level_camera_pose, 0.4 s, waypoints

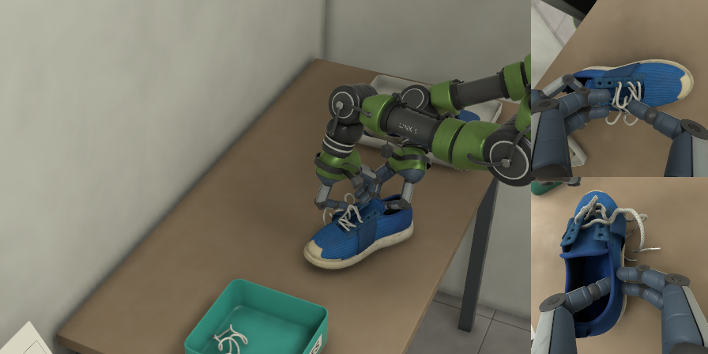R 224 1159 1479, -57 75 -33, -49 1 87, 1, tips 0 -11 128, 12 5 130, -12 8 131. L 166 1096 1406, 32 94 7, -88 33 -35, 21, tips 0 19 127, 12 -19 130, -12 -20 130. Base. Camera 1213, -1 59 81, 100 1 0
R556790620443575467451501587001t500500500i500500500m500500500 L542774601532594507412533465021t500500500i500500500m500500500 B500500500

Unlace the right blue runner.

R557791620442574467451500587000t500515490i500490494m500486491 L545782601527596499407526473010t500491498i500508499m500508499
